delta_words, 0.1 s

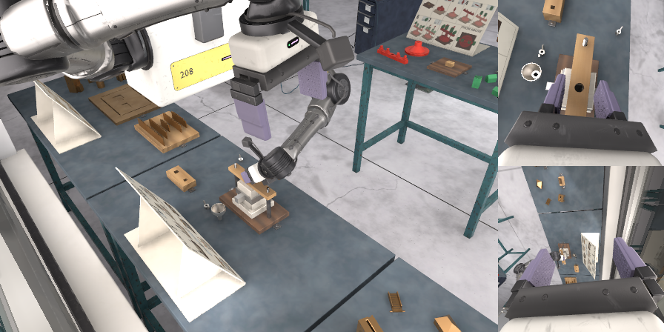R 30 262 458, 13 99 0, -71 9 -69, 94. L -39 857 1071, -47 66 58, 78 1 62, 48. Base. Camera 1016, -4 61 79, 100 6 0

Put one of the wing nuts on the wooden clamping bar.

R right 0 L right 6 up 14 near 9 tipaway 0 B500500500
